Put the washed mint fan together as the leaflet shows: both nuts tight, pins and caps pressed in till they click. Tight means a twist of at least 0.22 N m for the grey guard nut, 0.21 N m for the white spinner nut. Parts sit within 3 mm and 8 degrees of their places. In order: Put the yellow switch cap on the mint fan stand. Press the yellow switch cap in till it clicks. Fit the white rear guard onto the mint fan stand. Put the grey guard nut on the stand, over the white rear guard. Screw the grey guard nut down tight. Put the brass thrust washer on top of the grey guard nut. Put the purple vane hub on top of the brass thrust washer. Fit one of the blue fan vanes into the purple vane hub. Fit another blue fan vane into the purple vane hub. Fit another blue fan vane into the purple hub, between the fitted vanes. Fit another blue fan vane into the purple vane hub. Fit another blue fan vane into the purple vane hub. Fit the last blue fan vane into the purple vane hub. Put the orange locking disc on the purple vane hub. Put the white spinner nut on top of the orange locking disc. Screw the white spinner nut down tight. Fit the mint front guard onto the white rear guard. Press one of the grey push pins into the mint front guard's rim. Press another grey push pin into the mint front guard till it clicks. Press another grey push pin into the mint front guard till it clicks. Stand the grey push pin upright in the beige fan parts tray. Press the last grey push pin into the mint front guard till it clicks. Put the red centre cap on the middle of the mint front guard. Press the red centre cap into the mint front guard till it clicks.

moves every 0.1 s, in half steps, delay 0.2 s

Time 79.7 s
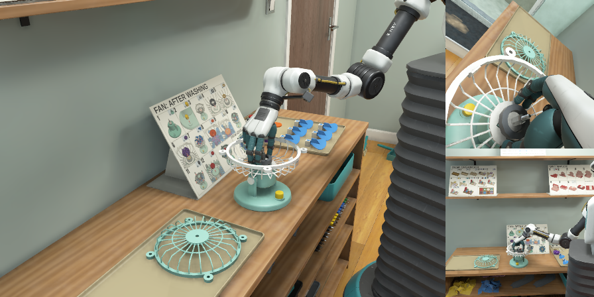C524 R527623512499600501466501406056t515511624i524582625m506583625r490540566l479539559e606581566

R502494498498414498500
R504494499500430498500
R504494499500446498500
R506494499500468500500
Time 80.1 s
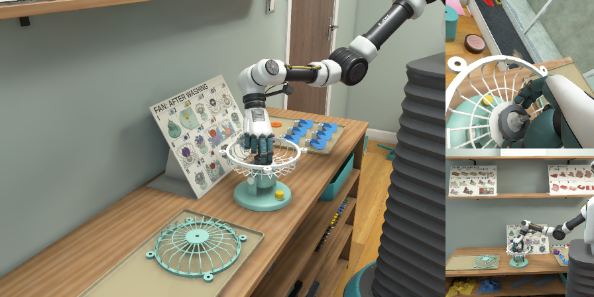C524 R527623511500600500527500404056t515511624i524582625m506583625r490540566l479539559e592565558

R506494501500488500500
hold
hold
hold
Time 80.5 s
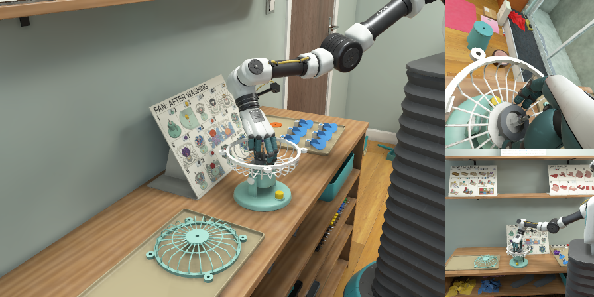C524 R528623511500600500541500409056t515511624i524582625m506583625r490540566l479539559e589559555

hold
hold
R506496501
hold
hold
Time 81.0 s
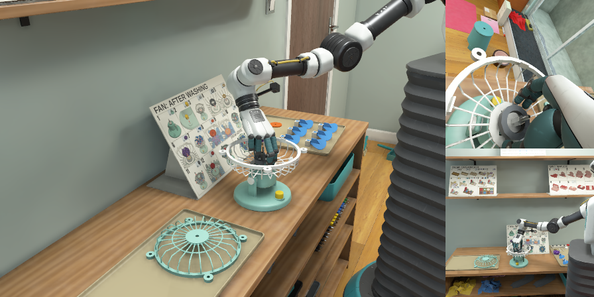C524 R528623511500600500541500409056t515511624i524582625m506583625r490540566l479539559e589559555

hold
Rt500505500i500495500m500495500
hold
Rt500505500i500495500m500495500
Rt500499500i500495500m500495500
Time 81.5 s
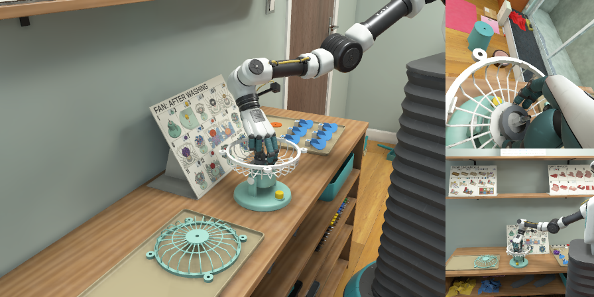C524 R528623512500600500541500409050t515514624i524578625m506579625r490540566l479539559e589560555

Ri500495500m500495500
Rt500503500i500499500m500499500
Rt501513498i499497499m500497498r500500498l500500499
Rt501521497i499494499m500494498r500500497l501500497
